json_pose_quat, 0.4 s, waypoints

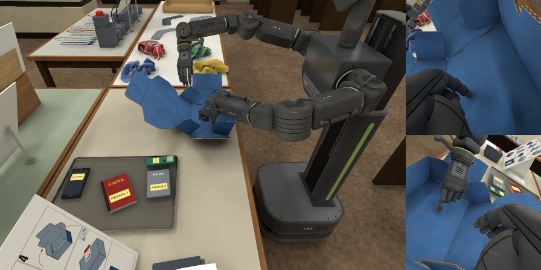R 624 -148 139, -17 2 -99, 12 99 0, 81, tips 13 -11 103, 17 89 104, 3 90 105, -10 90 102, -23 85 87. L 542 39 14, 1 -1 -100, -31 95 -1, 52, tips 13 5 105, 13 -83 105, 5 -36 63, -8 -34 55, -18 -33 50. Base. Camera 596 844 642, -2 -76 -65, -100 2 1
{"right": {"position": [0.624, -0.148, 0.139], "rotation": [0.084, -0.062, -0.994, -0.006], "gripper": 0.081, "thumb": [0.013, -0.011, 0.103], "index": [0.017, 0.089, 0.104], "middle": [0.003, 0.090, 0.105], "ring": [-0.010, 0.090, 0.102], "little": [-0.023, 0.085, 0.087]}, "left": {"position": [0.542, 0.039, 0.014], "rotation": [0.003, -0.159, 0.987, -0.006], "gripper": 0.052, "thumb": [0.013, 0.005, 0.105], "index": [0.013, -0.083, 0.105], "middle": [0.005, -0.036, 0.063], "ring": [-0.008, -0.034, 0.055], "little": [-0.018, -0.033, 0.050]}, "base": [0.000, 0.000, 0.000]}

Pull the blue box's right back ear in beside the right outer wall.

{"right": {"position": [0.629, -0.147, 0.105], "rotation": [0.085, -0.058, -0.995, -0.005], "gripper": 0.071, "thumb": [0.013, -0.002, 0.104], "index": [0.017, 0.080, 0.105], "middle": [0.003, 0.085, 0.105], "ring": [-0.010, 0.085, 0.102], "little": [-0.023, 0.080, 0.090]}, "left": {"position": [0.542, 0.038, 0.010], "rotation": [0.003, -0.158, 0.987, -0.013], "gripper": 0.037, "thumb": [0.014, -0.002, 0.106], "little": [-0.019, -0.032, 0.051]}}
